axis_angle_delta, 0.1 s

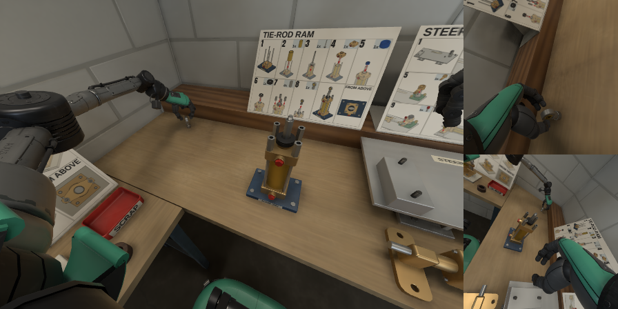R 442 -183 1121, 1 0 -100, 34 94 0, 26, tips 14 26 124, 24 67 125, 6 67 125, -10 40 66, -21 39 59. L 642 516 882, 19 19 -96, -73 69 -1, 28, tips 15 -25 125, 24 -68 125, 6 -68 125, -10 -40 66, -22 -39 60. Base. Head 24 36. Camera 154 36 1255, 63 33 -71, 40 -91 -7

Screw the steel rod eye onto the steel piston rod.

right position: 0.0 0.0 0.0; thumb: 0.0 0.0 0.0; ring: 0.0 -0.1 0.0; little: 0.0 0.0 0.0
left position: 0.0 0.0 -0.3; rotation: 0.30 -0.86 0.41 0.1; gripper: 2.8; thumb: 0.0 0.0 0.0; index: 0.0 0.0 0.0; middle: 0.0 0.0 0.0; ring: 0.0 0.0 0.0; little: 0.0 0.0 0.0
base: 0.0 0.0 0.0
